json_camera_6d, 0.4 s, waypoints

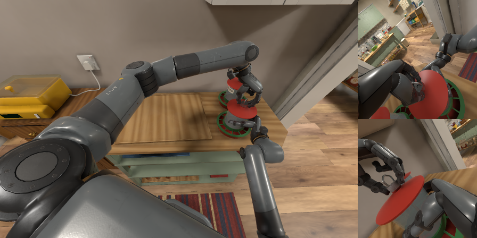R 306 -14 619, -57 -42 71, 80 -45 39, 96, tips 16 -15 120, 29 103 124, 6 101 125, -17 100 122. L 300 -76 554, 1 65 76, -93 -27 24, 25, tips 17 -26 123, 26 -71 125, 6 -64 124, -14 -43 56. Base. Head 25 49. Camera 1312, 0 -65 -76
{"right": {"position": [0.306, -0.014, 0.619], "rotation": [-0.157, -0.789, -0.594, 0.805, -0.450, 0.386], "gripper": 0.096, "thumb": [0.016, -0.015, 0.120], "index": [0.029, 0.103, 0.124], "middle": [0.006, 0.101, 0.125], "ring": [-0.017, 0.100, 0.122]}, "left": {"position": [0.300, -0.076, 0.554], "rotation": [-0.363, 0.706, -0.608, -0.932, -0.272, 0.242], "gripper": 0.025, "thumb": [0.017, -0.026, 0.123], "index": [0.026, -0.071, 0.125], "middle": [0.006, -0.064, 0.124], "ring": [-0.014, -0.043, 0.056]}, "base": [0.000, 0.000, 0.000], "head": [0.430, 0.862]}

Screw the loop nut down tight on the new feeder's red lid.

{"right": {"position": [0.306, -0.013, 0.621], "rotation": [-0.158, -0.790, -0.592, 0.804, -0.451, 0.387], "gripper": 0.085, "thumb": [0.014, 0.001, 0.123], "index": [0.032, 0.091, 0.127], "middle": [0.007, 0.095, 0.126], "ring": [-0.018, 0.096, 0.123]}, "left": {"position": [0.299, -0.074, 0.553], "rotation": [-0.366, 0.702, -0.611, -0.931, -0.275, 0.241], "gripper": 0.047, "thumb": [0.018, -0.016, 0.123], "index": [0.027, -0.078, 0.125], "middle": [0.006, -0.078, 0.124], "ring": [-0.014, -0.040, 0.064]}, "base": [0.000, 0.000, 0.000], "head": [0.430, 0.862]}
